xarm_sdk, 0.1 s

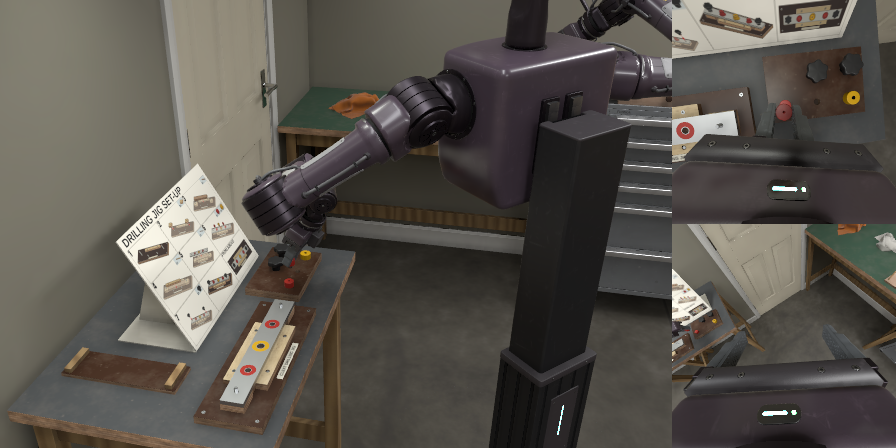R 361 -413 516, 72 24 -66, 26 -96 -7, 110. L 444 296 108, 36 22 -91, 53 -85 0, 23. Base. Camera -833 950 968, 75 -46 -47, -53 -85 -1
right.set_servo_cartesian([361.2, -412.7, 516.3, -173.7, -48.7, 10.3])
right.set_gripper_position(850)
left.set_servo_cartesian([443.8, 295.8, 107.8, 179.8, -25.1, 32.3])
left.set_gripper_position(175)
base.move(0.0, 0.0, 0.0)

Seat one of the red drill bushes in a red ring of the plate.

right.set_servo_cartesian([361.6, -412.6, 516.3, -173.7, -48.7, 10.3])
left.set_servo_cartesian([405.1, 329.9, 107.5, 179.8, -25.1, 38.2])
left.set_gripper_position(99)
